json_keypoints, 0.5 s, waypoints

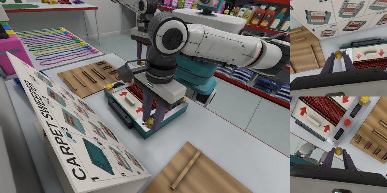R 308 -168 102, 0 0 -100, 29 -96 0, 34. L 592 107 104, 0 0 -100, -18 -98 0, 34. Base. Camera 821 239 428, -62 -45 -65, -64 77 8
{"right": {"points": [308.3, -167.8, 222.3, 300.3, -142.3, 102.2, 316.2, -194.2, 102.4]}, "left": {"points": [592.5, 106.9, 223.6, 587.2, 80.0, 103.7, 596.8, 133.5, 103.5]}, "base": [0.0, 0.0, 0.000]}

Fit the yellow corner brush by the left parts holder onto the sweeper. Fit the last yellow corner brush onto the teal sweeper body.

{"right": {"points": [307.5, -130.3, 222.5, 308.8, -120.3, 102.5, 305.4, -140.1, 102.5]}, "left": {"points": [596.9, 68.3, 223.3, 595.3, 58.2, 103.3, 598.8, 77.9, 103.2]}}
